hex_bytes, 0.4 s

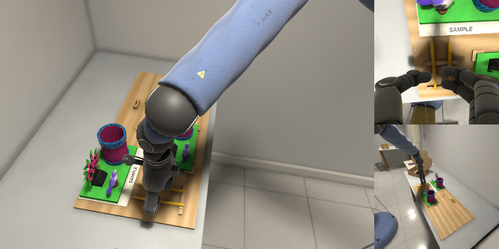R -27 654 354, 2 100 5, 26 -5 96, 20, tips 0 -22 159, 15 20 160, -15 20 160. Base. Camera 1469, 5 72 69, 100 -7 0

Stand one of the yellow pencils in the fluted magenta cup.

A2B7967AD7A18146C8DE7800800800800800800800800800800800800
